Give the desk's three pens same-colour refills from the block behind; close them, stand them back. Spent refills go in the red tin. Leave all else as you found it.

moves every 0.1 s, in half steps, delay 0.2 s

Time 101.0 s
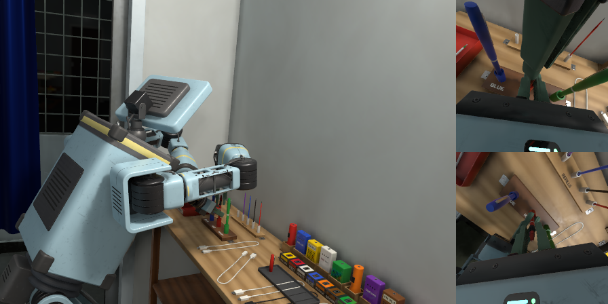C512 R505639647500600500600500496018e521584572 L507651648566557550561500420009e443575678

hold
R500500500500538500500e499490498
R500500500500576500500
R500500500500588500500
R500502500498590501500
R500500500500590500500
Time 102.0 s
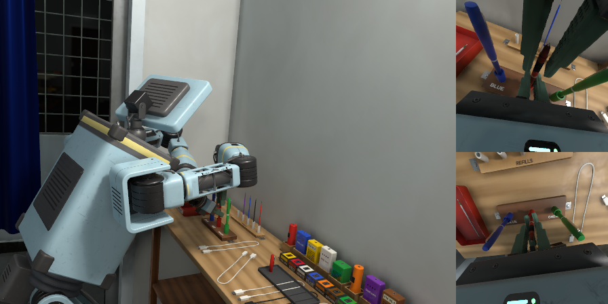C512 R505639647500600500546500411018e520582572 L507651648566557550561500420009e443575678

R500498500500584500500
R500500500500552500500
R500500500500518500500
hold
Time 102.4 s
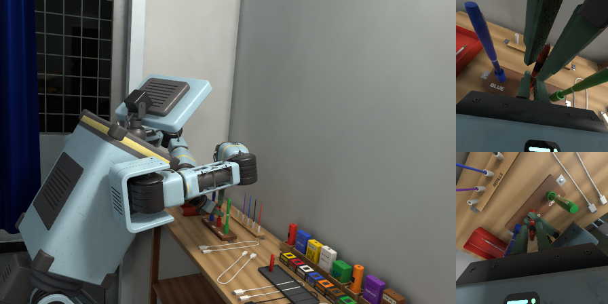C512 R505639647500600500485500401018e520580572 L507651648566557550561500420009e443575678

hold
R500500500500498500482
hold
R500500500500500500500
hold
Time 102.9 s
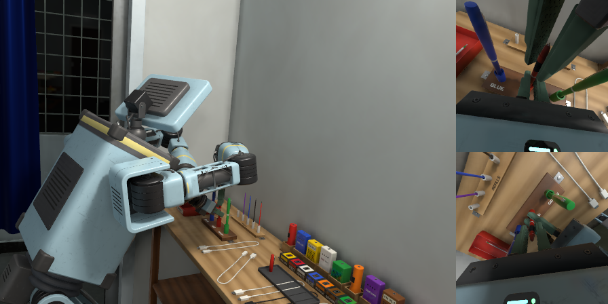C512 R505639647500600500482500402018e520580572 L507651648566557550561500420009e443575678

R500500500500494500500
R500500500500460500500
R500498500500426500500
R500498500500410500500
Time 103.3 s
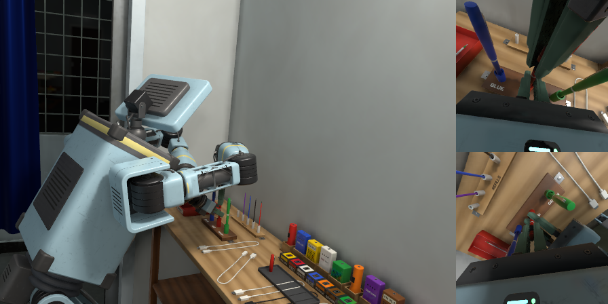C512 R505639647500600500484500401009e520580572 L507651648566557550561500420009e443575678

R500498500500406500500
R500498500499406498500
R500496500499406498500
R500496500500406500500e500496500
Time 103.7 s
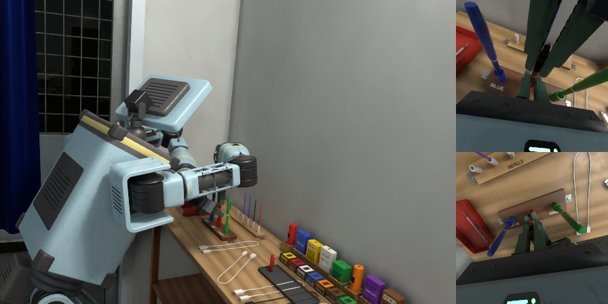C512 R505639647500600500545500411009e520582572 L507651648566557550560500420009e443575678

R500496500500406500500
R500496500500406500500
R500496500500412500500
R498500501499446498500
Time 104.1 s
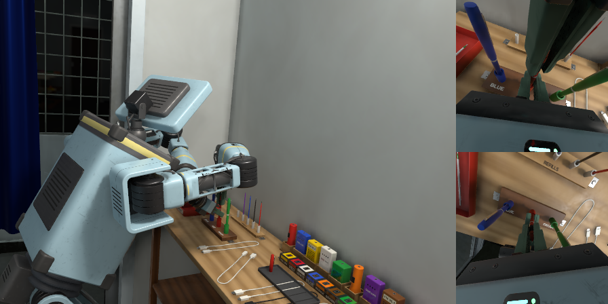C512 R505639647500600500589500454009e520582572 L507651648566557550560500420009e443575678

R498500501499482498500
hold
hold
R500486500
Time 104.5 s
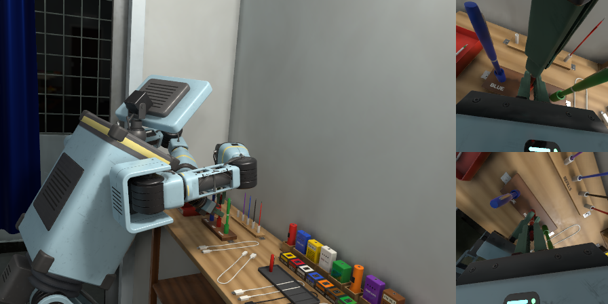C512 R505638647500600500600500504009e520583572 L507651648566557550561500420009e443575678

R501470502
R501448502
R501436496
R504442476500504500500
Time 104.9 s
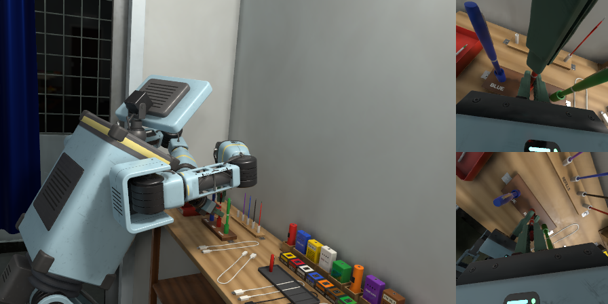C512 R505635647500600500600500503009e520581572 L507651648566557550561500420009e443575678

R508458450500508500500 L498502501501498502513
R517476420500512500500
R520490403499516502500e545488410
R521498394499518502500 L502498499
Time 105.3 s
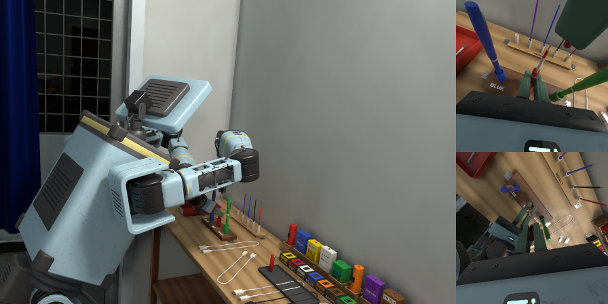C512 R506623642501600500600499500009e522575567 L507651648565557550561500421009e444575678

R521500392498518501500 L502496499
R521500392498518501500 L500486500
R520498394498518501500 L500472500
R519498399498516501500e513500401 L500454500
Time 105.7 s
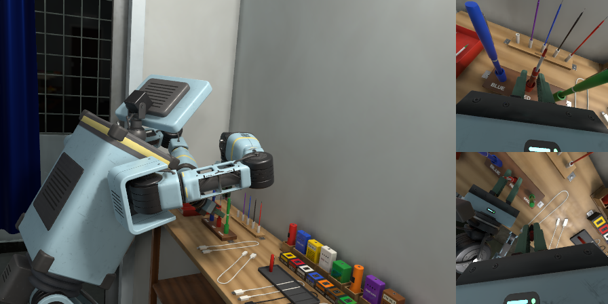C512 R511621619500600500599500488009e532574546 L507651648565557550561500421022e444575678

R518500410500514500500e506502407 L500442500
R512500434500512500500e503506430 L499450498
R507500460e500504458 L502464499
R503502482498502501500e499498482 L501482502
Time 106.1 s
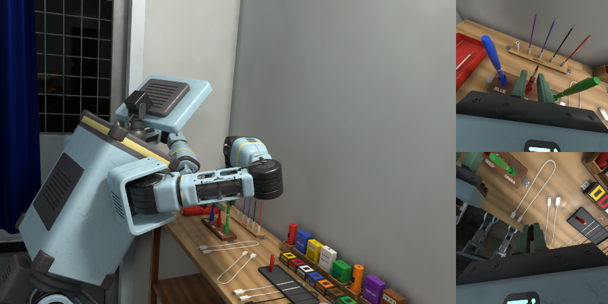C512 R515621597500600500597500476009e535574524 L507642648565557550561500421022e441569679

hold
R500500500
hold
hold
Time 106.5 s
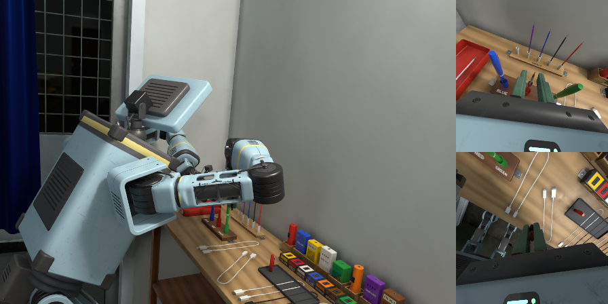C512 R516621592500600500596500473009e535575518 L507637648565557550561500421022e439566679

L500500500498500501478
hold
hold
hold
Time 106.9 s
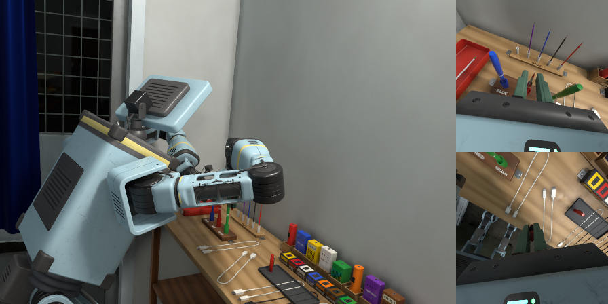C512 R516621592500600500596500473009e535574518 L507637648565558550561500421010e439566679

hold
hold
hold
L500488500
L500472500
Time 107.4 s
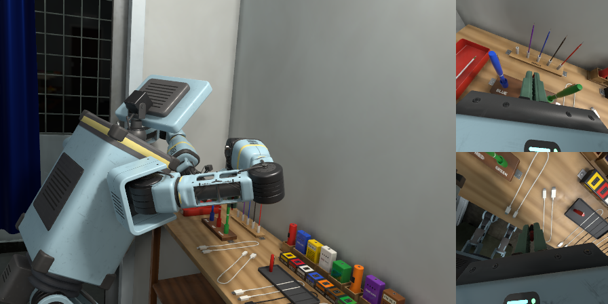C512 R516621592500600500596500473009e535574518 L507637648565558550561500421003e439566679

L500448500e483462499
L500430500e477454498
L500418500e471450500
R500500500 L498420501e468454503
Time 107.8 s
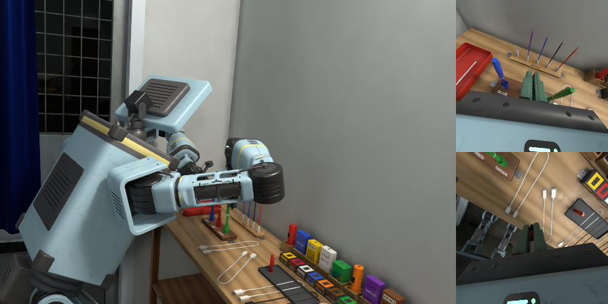C512 R516621592500600500596500473009e535574518 L507631648565558550561500421003e437562679

L496434499494502508500e466462506
L491452498488502518500
L487470499482504524500
L485488500479504527500
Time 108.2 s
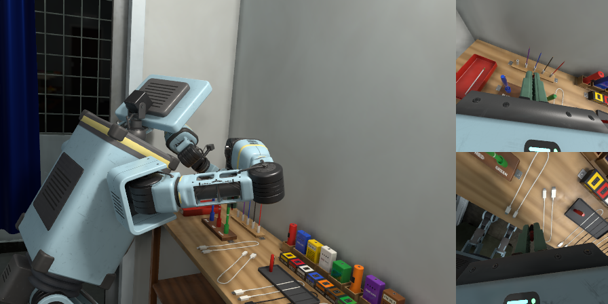C512 R516621592500600500596500473009e535574518 L506615648564560548561500420003e430552680

L486496508482504530500
L486502517482502532500
L488506524485502534500e491506511
L489510532487500535500e498508507
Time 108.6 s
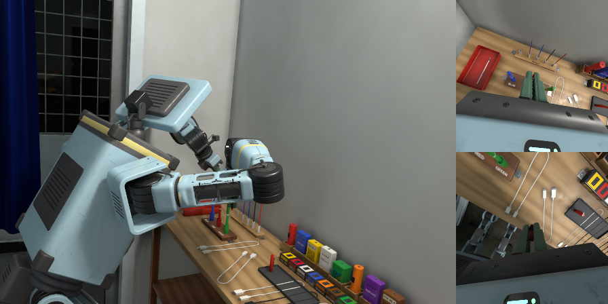C512 R516621592500600500596500473009e535574518 L503610648551577538558501419003e424551684

L489512541489500534500e500514508
L490516546489500534500e506518507
L492516550492500536500
L489514549492500536500
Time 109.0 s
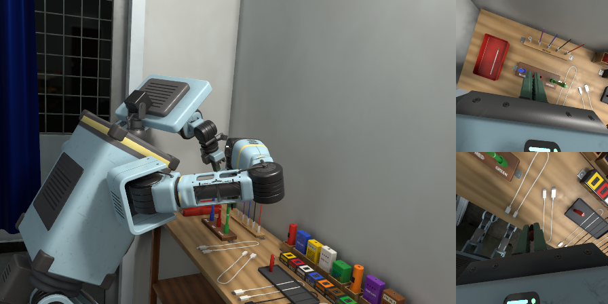C512 R516621592500600500596500473009e535574518 L501612655529591528556508418003e423553686

L489518549492500536500
L488520553491498534500
L486526558491498534500
L483536565491498534500
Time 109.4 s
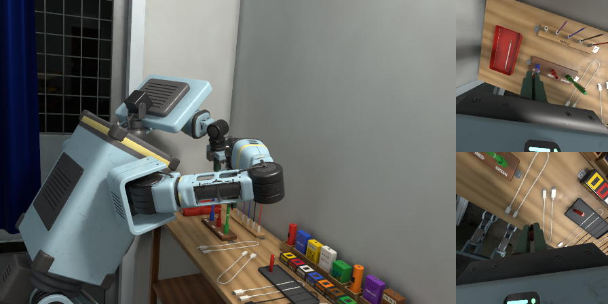C512 R516621592500600500596500473009e535574518 L499615665507597523554516417003e426558687

L479552571492498531500e517536501
L475564572495498524500
L475568572495496518500
L474572570496496516500
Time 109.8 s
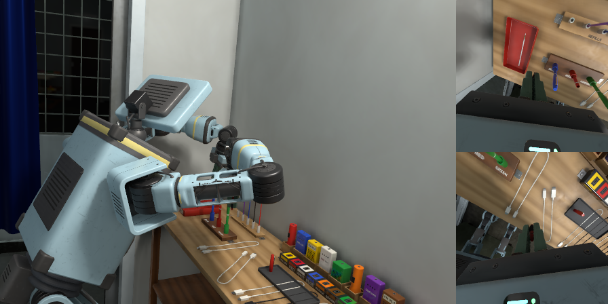C512 R516621592500600500596500473009e535574518 L495624680478597515549524416003e431565687

L475568565498496513500
L479560556497496511500
L484544540498498509500
L490528524500500506500
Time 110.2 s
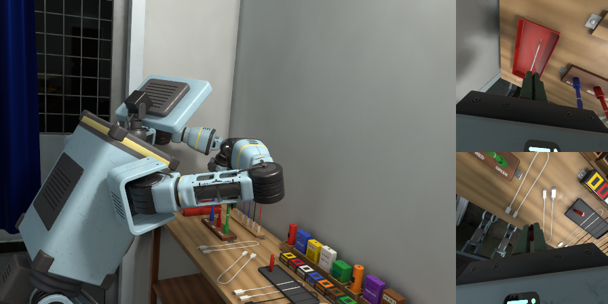C512 R516621592500600500596500473009e535574518 L490639696466593511548527417003e432576690

L497512511
hold
hold
hold
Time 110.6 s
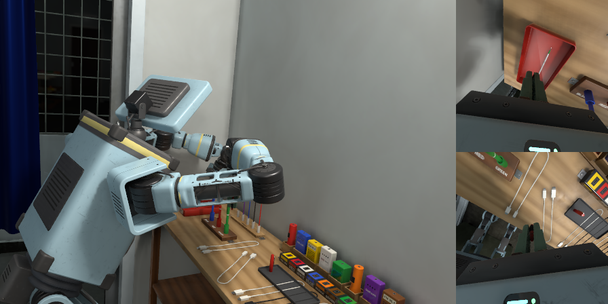C512 R516621592500600500596500473009e535574518 L487646702461592509548528417003e433581690

L500510500499498502500e507502494
L499524498497498505500e514510490
L499544498497496511500
L498560499496496514500
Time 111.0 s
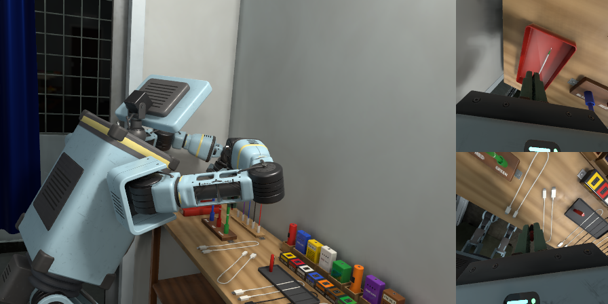C512 R516621592500600500596500473009e535574518 L487647702460591508548529417003e433582689

L500560500497496511500
L500550500498498509500
L500538500
L500528500
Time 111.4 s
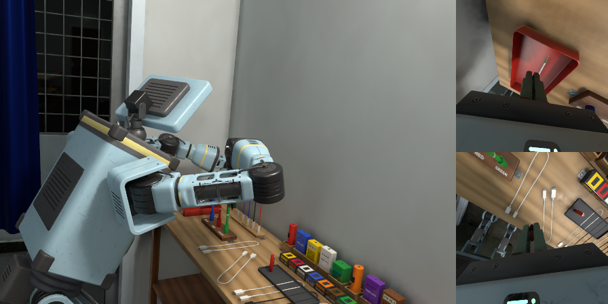C512 R516621592500600500596500473009e535574518 L487659702452588505548531418003e440591684

L500514500
L500504500500500500515
hold
L500500500
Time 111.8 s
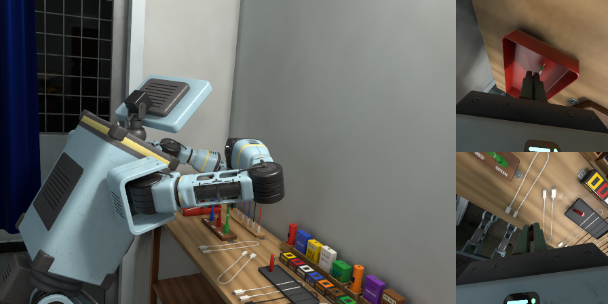C512 R516621592500600500596500473009e535574518 L487664702451587505547531417003e442596682

hold
hold
hold
hold
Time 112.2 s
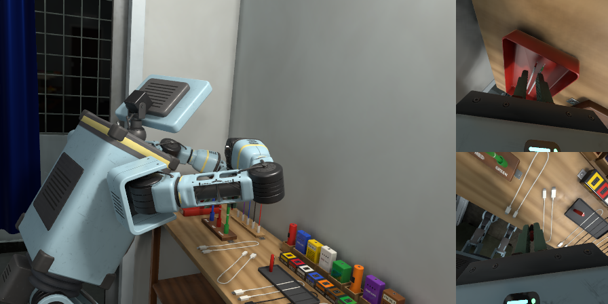C512 R516621592500600500596500473009e535574518 L487664702451587505547531417018e442596682

hold
hold
hold
L500488500499500498500
L500470500501500496500
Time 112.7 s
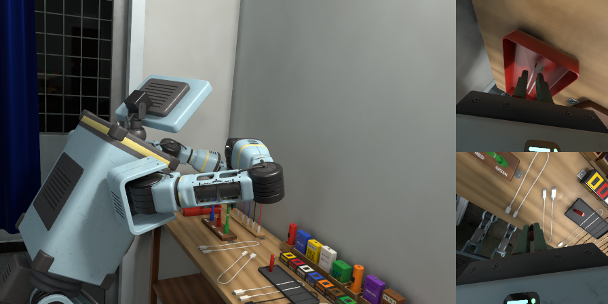C512 R516621592500600500596500473009e535574518 L487664702451587505547531417018e442596682

L500444500502502493500
L503424497503504489504e476438526
L515412487501502481500e469430523
L528412473499502475500e470434517
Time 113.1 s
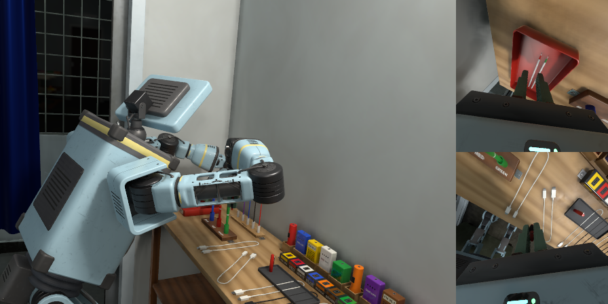C512 R516621592500600500596500473009e535574518 L487655702455589506548530417018e439591685

L544420458497502470500
L555430447496502466500
L560442441494500464500
L563446438494502464500
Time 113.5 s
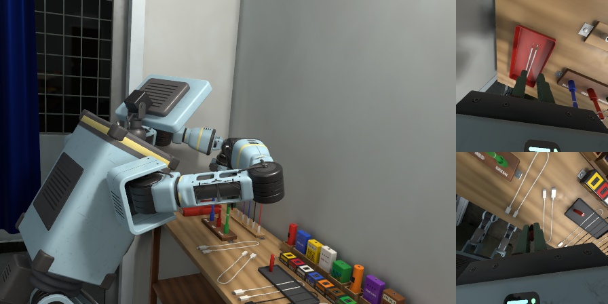C512 R516621592500600500596500473009e535574518 L495637695474596506551519416022e433576689

L568456433497508468500e504474486
L573466427497512470500e517478479
L573482421501518475500
L573494421504524478500
